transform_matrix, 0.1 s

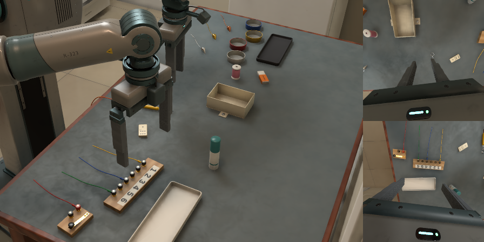R 679 -237 972, 0 0 -100, 0 100 0, 128. L 499 108 894, 0 1 -100, 27 -96 -1, 50. Camera 1187 -805 1653, -45 63 -63, 80 60 1
right matrix: -1.000 -0.001 -0.003 0.679 -0.001 1.000 -0.001 -0.237 0.003 -0.001 -1.000 0.972; gripper: 0.128
left matrix: 0.963 0.270 0.000 0.499 0.270 -0.963 0.007 0.108 0.002 -0.007 -1.000 0.894; gripper: 0.050

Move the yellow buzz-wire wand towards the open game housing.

right matrix: -1.000 -0.001 -0.001 0.679 -0.001 1.000 -0.001 -0.237 0.001 -0.001 -1.000 0.972
left matrix: 0.950 0.312 0.006 0.472 0.312 -0.950 0.003 0.064 0.006 -0.001 -1.000 0.866
